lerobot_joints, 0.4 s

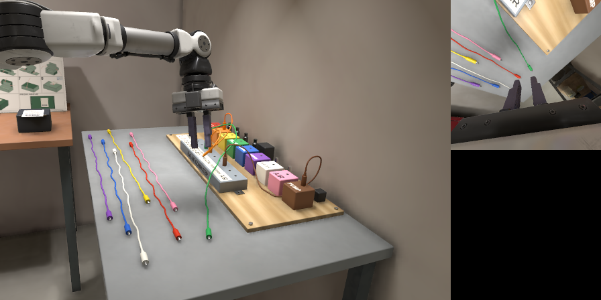R joints 42 111 -95 90 -88 95 -30, 816 -36 183, 13 -34 -93, 96 -20 20, 21. Torso joints 625. Base. Camera 839 -816 443, 4 94 -33, 100 -2 6
{"j1.pos": 41.7, "j2.pos": 110.6, "j3.pos": -95.1, "j4.pos": 89.9, "j5.pos": -88.4, "j6.pos": 94.6, "j7.pos": -30.0, "grip.pos": 19, "t1.pos": 624.8, "forward.pos": 0.0, "left.pos": 0.0, "turn_left.pos": 0.0}

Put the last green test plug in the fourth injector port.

{"j1.pos": 39.1, "j2.pos": 109.4, "j3.pos": -104.6, "j4.pos": 84.6, "j5.pos": -95.6, "j6.pos": 95.9, "j7.pos": -45.9, "grip.pos": 19, "t1.pos": 624.8, "forward.pos": 0.0, "left.pos": 0.0, "turn_left.pos": 0.0}
